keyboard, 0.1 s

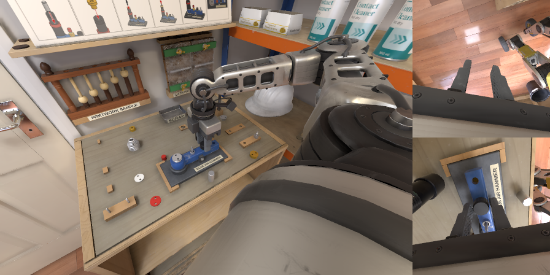R -8 388 372, 0 100 0, 54 0 -84, 33. L -407 233 -138, 0 100 0, 100 0 6, 35. Base. Head -49 44. Camera 472, 0 69 72, 100 0 0

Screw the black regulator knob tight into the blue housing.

R> r2 z8
